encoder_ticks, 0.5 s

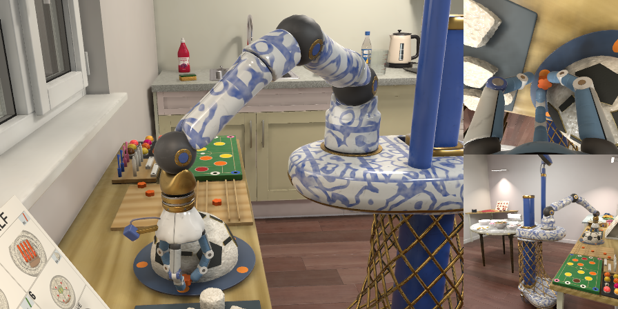R joints -55 62 -22 71 25 52 128, 484 391 42, 0 0 -100, -17 -99 0, 27, tips 0 -21 146, 19 10 145, -19 10 145. Torso joints 576. Base. Camera 405 1156 536, -2 -95 -31, -100 3 -2
1422,2748,1797,2860,2332,2639,3503,27,0,-21,146,19,10,145,-19,10,145,576,0,0,2048

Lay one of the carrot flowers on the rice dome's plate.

1431,2768,1801,2838,2332,2639,3495,23,0,-21,145,16,10,145,-16,10,145,576,0,0,2048
